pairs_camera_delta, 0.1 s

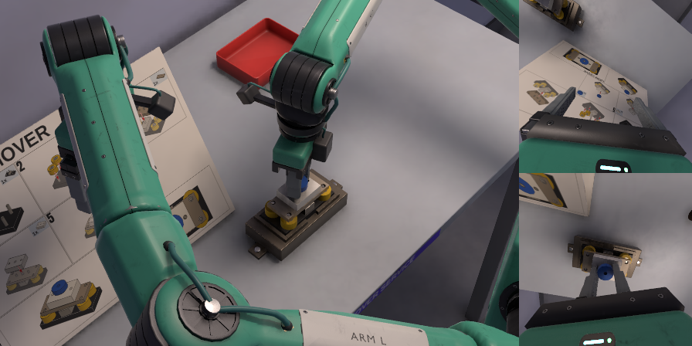R 61 14 1280, 1 66 75, 37 -70 61, 28. L -199 -2 1092, 2 65 76, -42 69 -59, 110. Camera 1073, -1 -65 -76

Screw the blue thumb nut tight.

R: position x=+1 y=+0 z=+0 rotation rx=+0.4 ry=+16.7 rz=+19.2 grip=-28 | L: position x=+0 y=+0 z=+0 rotation rx=+0.0 ry=-0.1 rz=+0.0
